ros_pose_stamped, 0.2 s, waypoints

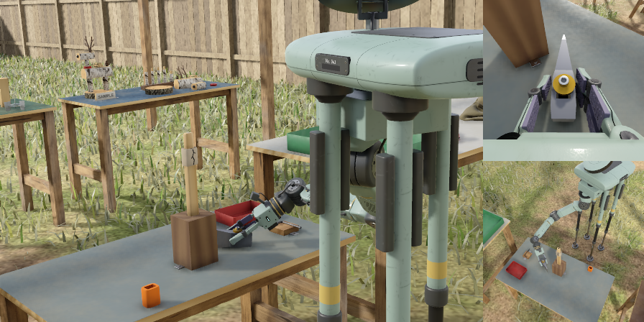R 833 68 34, 25 81 -53, 96 -29 1, 44. Base. Camera -1097 818 784, 90 -37 -24, -39 -92 -4
pose: {position: {x: 0.8327, y: 0.0676, z: 0.0344}, orientation: {x: -0.702, y: -0.523, z: -0.390, w: 0.285}}
gripper: {position: 0.0436}
base: {forward: 0.0000, left: 0.0000, turn_left: 0.000}

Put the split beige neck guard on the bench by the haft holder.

pose: {position: {x: 0.8284, y: 0.0568, z: 0.0402}, orientation: {x: -0.705, y: -0.522, z: -0.386, w: 0.288}}
gripper: {position: 0.0555}
base: {forward: 0.0000, left: 0.0002, turn_left: 0.000}
